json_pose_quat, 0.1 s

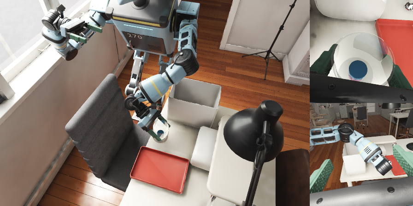R 462 -106 1159, 10 99 -11, 99 -8 15, 110. L 633 285 808, 21 80 -56, 97 -26 -1, 79. Camera 1159 403 1669, -61 -19 -77, -30 95 1
{"right": {"position": [0.462, -0.106, 1.159], "rotation": [0.410, -0.513, -0.541, -0.526], "gripper": 0.110}, "left": {"position": [0.633, 0.285, 0.808], "rotation": [0.290, -0.701, -0.536, -0.372], "gripper": 0.079}}

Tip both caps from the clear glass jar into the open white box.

{"right": {"position": [0.461, -0.106, 1.159]}, "left": {"position": [0.630, 0.289, 0.848], "rotation": [0.290, -0.701, -0.536, -0.371], "gripper": 0.069}}
